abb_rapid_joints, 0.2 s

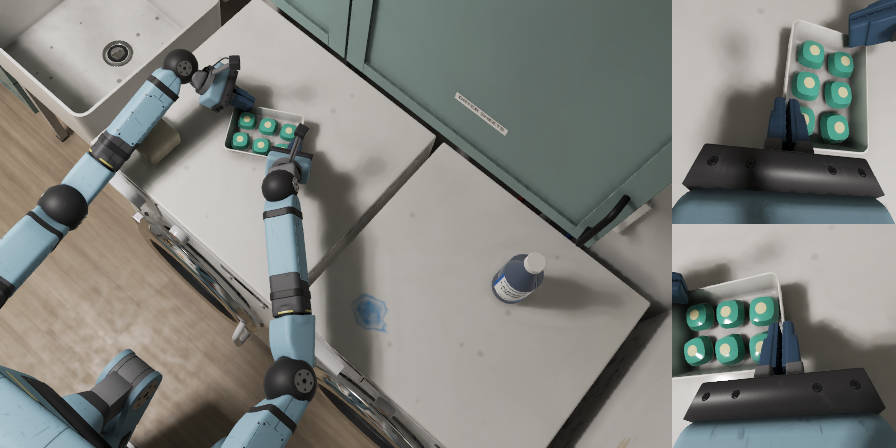R joints 69 -9 -65 45 -146 43 27, 841 151 54, 70 40 -59, 49 -87 0, 3. L joints 57 19 -15 50 72 -77 118, 853 317 55, 40 -71 -58, -87 -49 0, 3. Torso joints 213. Camera 341 -330 1497, 28 19 -94, 66 -75 4
T_ROB_R: MoveAbsJ [69.2,-8.6,-65.0,45.1,-145.9,43.1,27.3], vmax, fine, tool0;
T_ROB_R: g_MoveTo 2.7;
T_ROB_L: MoveAbsJ [56.5,19.4,-14.6,49.8,71.6,-77.4,118.0], vmax, fine, tool0;
T_ROB_L: g_MoveTo 2.7;
Set_torso [212.8];

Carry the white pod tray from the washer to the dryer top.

T_ROB_R: MoveAbsJ [69.5,-8.9,-66.4,43.9,-145.2,42.1,27.5], vmax, fine, tool0;
T_ROB_R: g_MoveTo 0.0;
T_ROB_L: MoveAbsJ [55.8,19.2,-14.6,49.8,71.4,-76.2,117.5], vmax, fine, tool0;
T_ROB_L: g_MoveTo 0.0;
Set_torso [212.0];
